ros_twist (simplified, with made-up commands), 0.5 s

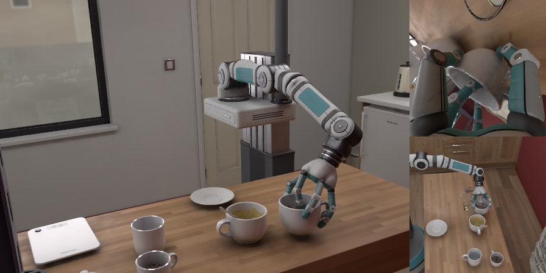R 262 752 980, 63 1 -78, -12 99 -9, 112, tips 0 -57 149, 62 -18 148, 39 56 148, -39 55 148, 10 3 128. Camera 911 1623 1489, -38 -89 -26, -91 41 -5

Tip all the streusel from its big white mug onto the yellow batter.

twist: {linear: {x: 0.052, y: -0.001, z: 0.109}, angular: {x: 0.25, y: 0.41, z: -0.29}}
gripper: {position: 0.097}
thumb: {thumb_x: 0.000, thumb_y: 0.000, thumb_z: 0.000}
index: {index_x: 0.000, index_y: 0.000, index_z: 0.000}
middle: {middle_x: 0.000, middle_y: 0.000, middle_z: 0.000}
ring: {ring_x: 0.000, ring_y: 0.000, ring_z: 0.000}
little: {little_x: 0.000, little_y: 0.000, little_z: 0.000}
